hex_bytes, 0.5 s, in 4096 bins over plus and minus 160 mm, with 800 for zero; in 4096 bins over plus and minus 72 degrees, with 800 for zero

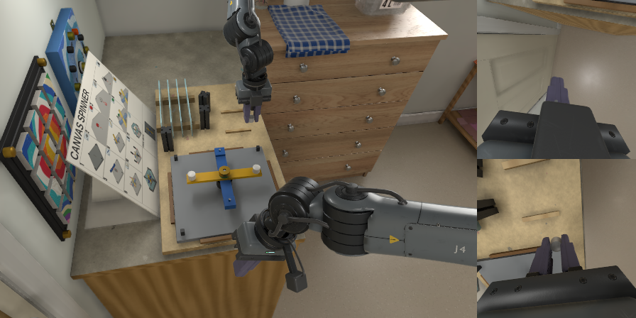R 65 666 772, 0 100 0, 98 0 19, 19. L 28 606 266, -37 93 -7, 91 38 18, 0. Base. Camera 1572, 3 74 67, 100 -4 0

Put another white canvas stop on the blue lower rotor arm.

2B95D36BA800800800FF0800800800800800800FFF800800800
